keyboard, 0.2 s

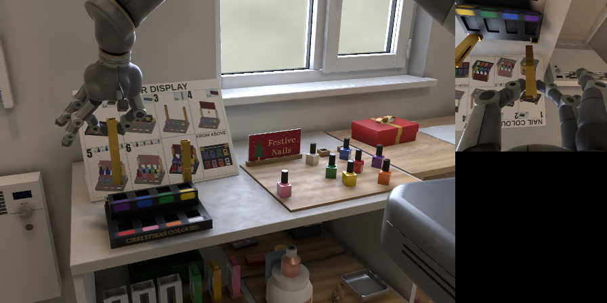R -261 241 829, -24 88 41, -92 -7 -39, 13, tips 0 -20 175, 30 94 177, 0 16 177, -30 103 173. Camera 1260, 0 34 94, 100 1 0

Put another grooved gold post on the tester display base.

> a14 f12 s11 x13
